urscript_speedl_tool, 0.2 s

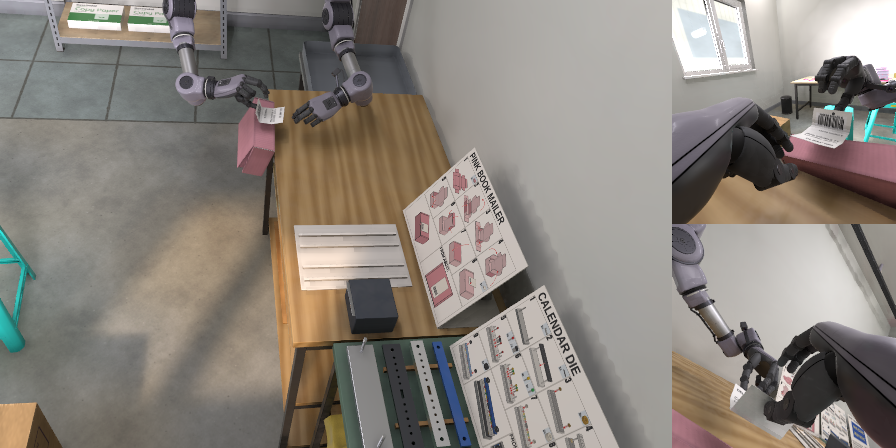R -90 1091 1500, 86 50 -10, 50 -87 -6, 49, tips 16 14 124, 23 77 125, 5 77 125, -11 40 66, -27 38 59. L 39 1135 1488, -62 78 11, 53 31 79, 15, tips 15 -31 125, 22 -62 126, 5 -62 126, -11 -40 66, -27 -38 60. Base. Camera 2039, 10 73 67, 99 -14 0

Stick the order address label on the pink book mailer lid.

speedl(in_tool([0.000, 0.000, 0.000, 0.00, 0.00, 0.00]), a=5) # right
rq_move(127) # right
set_thumb([-0.006, 0.001, 0.001]) # right
set_index([0.000, 0.000, 0.000]) # right
set_middle([0.000, 0.000, 0.000]) # right
set_ring([0.000, 0.000, 0.000]) # right
set_little([0.000, 0.000, 0.000]) # right
speedl(in_tool([0.000, 0.000, 0.000, 0.00, 0.00, 0.00]), a=5) # left
rq_move(213) # left
set_thumb([0.000, 0.000, 0.000]) # left
set_index([0.000, 0.000, 0.000]) # left
set_middle([0.000, 0.000, 0.000]) # left
set_ring([0.000, 0.000, 0.000]) # left
set_little([0.000, 0.000, 0.000]) # left
set_base([0.000, 0.000, 0.00])
